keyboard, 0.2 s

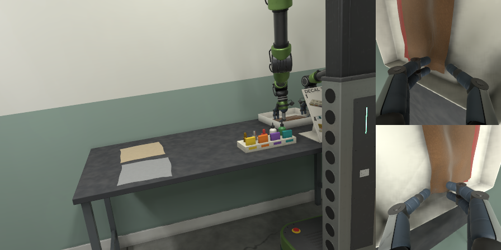R 739 493 1843, -10 88 46, -19 -47 86, 31, tips 0 -25 146, 12 23 147, -12 23 147. L 540 493 1798, -11 88 46, 20 47 -86, 31, tips 0 25 146, 12 -23 147, -12 -23 147. Base. Camera 1331, -3 25 97, 99 12 0

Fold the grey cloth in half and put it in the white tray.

R> a2 r23 s2 i1 z3 index 0 1 0 middle 0 1 0 L> a3 r23 s2 i1 z3 index 0 -1 0 middle 0 -1 0
